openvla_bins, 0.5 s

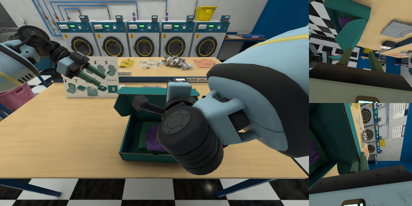R 55 -35 338, 3 -41 91, 1 -91 -41, 3. L -228 -99 431, 76 49 43, 0 -66 75, 50. Base. Head 0 42. Camera 514, 0 -74 -67

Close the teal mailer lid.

129 126 127 128 128 128 52 128 128 128 128 128 128 117 128 128 128 128 128
